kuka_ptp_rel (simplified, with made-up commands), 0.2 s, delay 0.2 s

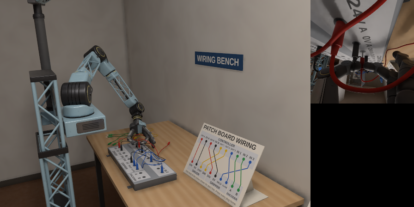R joints -67 67 -36 116 10 50 45, 428 111 77, -26 -73 -63, 95 -33 -2, 5, tips 0 -15 158, 30 94 176, 0 13 160, -30 95 176. Torso joints 635. Base. Camera -149 -1488 765, 39 89 -24, 91 -41 -5

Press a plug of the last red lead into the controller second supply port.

PTP_REL {A1 0.07, A2 0.28, A3 0.16, A4 -0.33, A5 0.10, A6 0.04, A7 0.10}
GRIP(0.0)
